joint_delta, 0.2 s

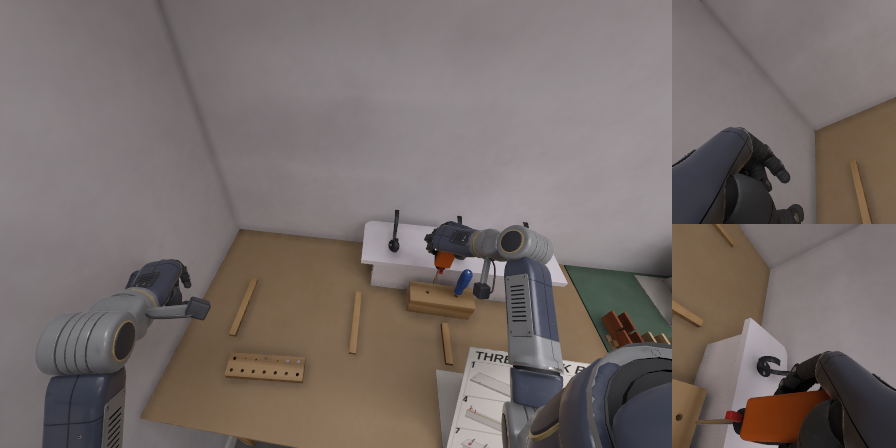R joints 66 25 -40 91 46 -73 -77, 517 -386 1123, 36 -28 -89, 69 73 5, 33, tips -2 22 122, 23 67 125, 5 73 126, -13 62 120, -25 67 109. L joints 68 15 -69 128 8 -80 10, 460 212 1216, 26 0 -97, -97 0 -26, 13, tips 15 -27 124, 15 -67 126, 6 -43 74, -10 -41 66, -22 -39 60. Torso joints 844. Base. Camera 113 -17 1707, 69 -14 -71, -20 -98 0

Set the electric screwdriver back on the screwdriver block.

R517519484441574492393484t507536488i498482494m500485495r500500500l500499500 L501500500501500500500501t500500500i500500500m500500500r500500500l500500500 B500500500
